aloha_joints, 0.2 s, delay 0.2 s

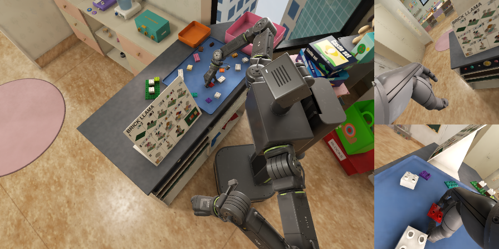R joints 78 115 -122 106 138 -36 -80, 226 -463 2, -10 14 -99, 83 55 0, 26, tips 13 12 90, 13 65 91, 5 37 62, -8 34 56, -18 33 50. L joints 134 90 -102 134 94 -81 31, 380 300 329, 0 0 -100, -97 26 0, 30, tips 13 -10 104, 12 -69 105, 5 -37 63, -8 -34 55, -17 -32 50. Torso joints 688. Base. Camera 397 388 1157, 1 -45 -89, -99 9 -6
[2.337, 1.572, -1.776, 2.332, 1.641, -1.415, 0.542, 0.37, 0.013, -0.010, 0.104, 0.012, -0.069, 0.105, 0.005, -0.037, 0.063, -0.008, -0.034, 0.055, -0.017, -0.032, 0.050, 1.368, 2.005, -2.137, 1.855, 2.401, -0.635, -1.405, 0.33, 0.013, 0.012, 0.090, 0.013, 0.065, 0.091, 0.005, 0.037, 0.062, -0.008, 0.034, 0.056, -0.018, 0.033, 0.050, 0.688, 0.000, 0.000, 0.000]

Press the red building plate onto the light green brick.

[2.337, 1.570, -1.775, 2.331, 1.642, -1.415, 0.543, 0.37, 0.012, -0.010, 0.105, 0.012, -0.069, 0.105, 0.005, -0.037, 0.063, -0.008, -0.034, 0.054, -0.017, -0.032, 0.050, 1.377, 2.003, -2.149, 1.851, 2.408, -0.634, -1.415, 0.22, 0.014, 0.016, 0.090, 0.014, 0.057, 0.091, 0.005, 0.037, 0.062, -0.008, 0.034, 0.055, -0.018, 0.033, 0.050, 0.688, 0.000, 0.000, 0.000]
